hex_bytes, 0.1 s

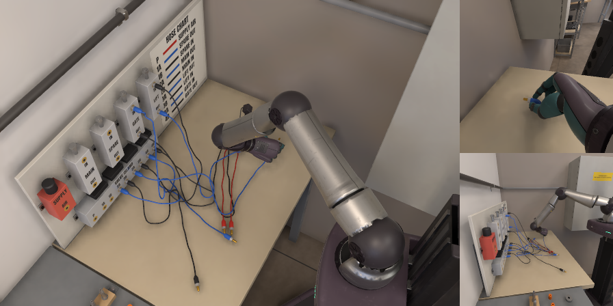R 152 1246 959, 32 73 60, 88 0 -47, 1, tips 16 36 124, 16 59 125, 6 45 63, -10 43 56, -22 42 51. Base. Camera 1280, 0 80 59, 100 0 0

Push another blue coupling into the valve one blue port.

7F081E6D084F80579EFFF800800800800800800800800800800800800800800800800800800
